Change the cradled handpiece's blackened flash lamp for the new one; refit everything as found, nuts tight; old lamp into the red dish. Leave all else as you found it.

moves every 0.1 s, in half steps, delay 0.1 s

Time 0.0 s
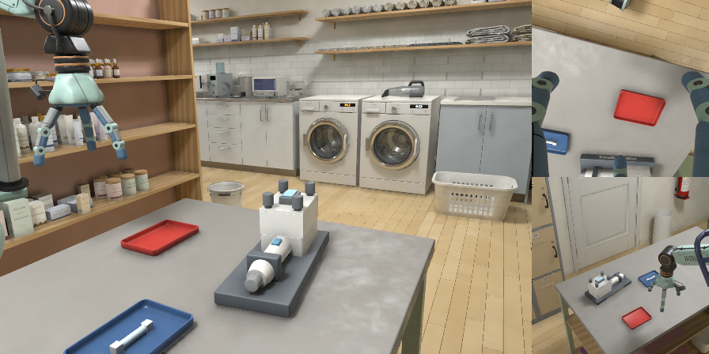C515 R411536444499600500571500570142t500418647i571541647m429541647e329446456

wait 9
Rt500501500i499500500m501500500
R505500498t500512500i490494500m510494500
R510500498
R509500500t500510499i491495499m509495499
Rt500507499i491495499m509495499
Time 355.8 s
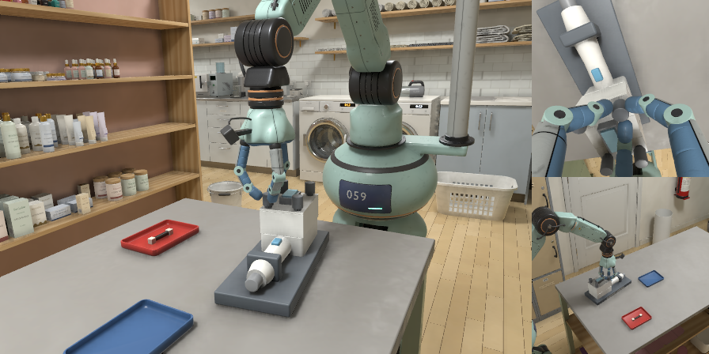C515 R499553423500600500466500594021t500481645i518505645m488513644e540442483

Rt500498500i502503501m496500501
R500496500i502504501m494499501
R500482500t500497501i501504502m494499502
R501464503t500493501i506506501m491502501
R505448509t500484501i513510501m485506501
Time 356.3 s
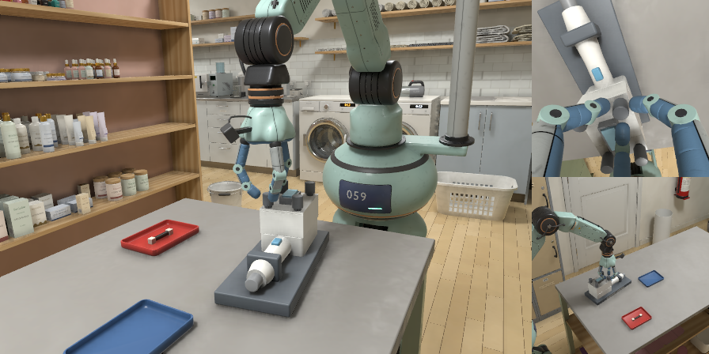C515 R499552423500600501466500594027t500478646i520509646m483513645e541442484

R512440517
R526434537
R539432557m496502500
R545438564
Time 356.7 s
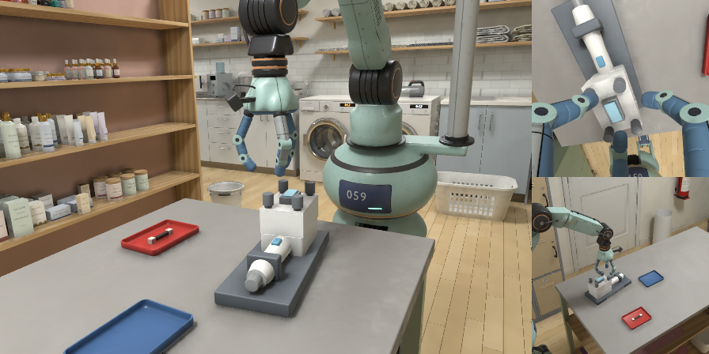C515 R502539427500600500466500594057t500463647i532518647m469518647e545435491

R542450560
R531466546
R521478530
R509490513
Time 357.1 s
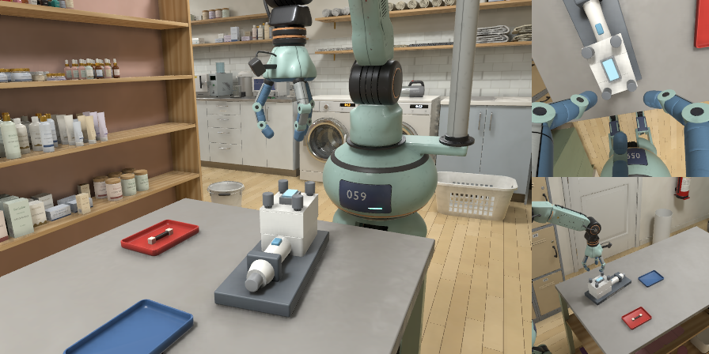C515 R510528439500600500466500594060t500462647i533519647m467519647e554425504

hold
hold
R500500500
hold
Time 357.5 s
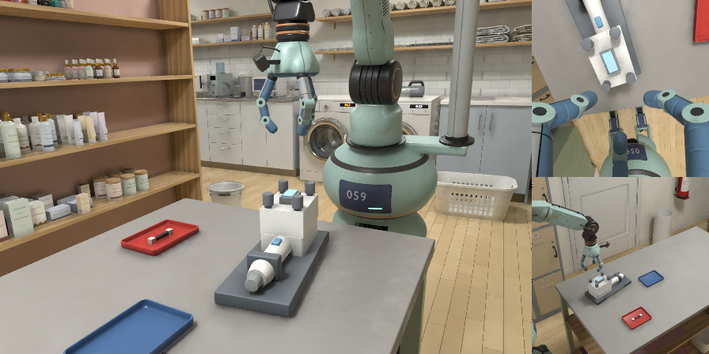C515 R512526441500600500466500594060t500462647i533519647m467519647e555424506

hold
hold
hold
hold
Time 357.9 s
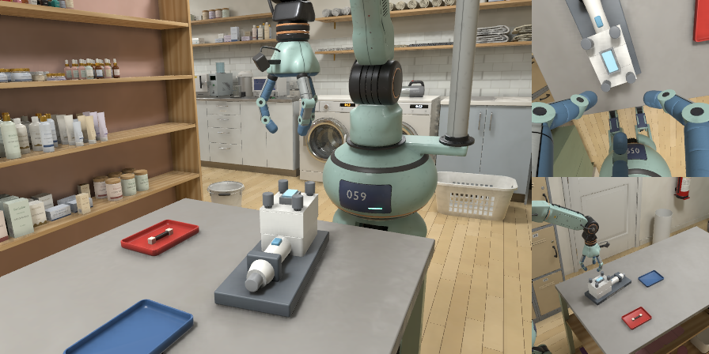C515 R512526441500600500466500594060t500462647i533519647m467519647e556424506

hold
hold
hold
hold
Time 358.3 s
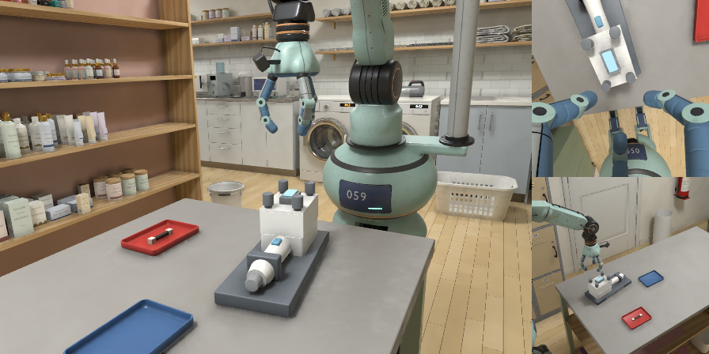C515 R512526441500600500466500594060t500462647i533519647m467519647e556424506

done
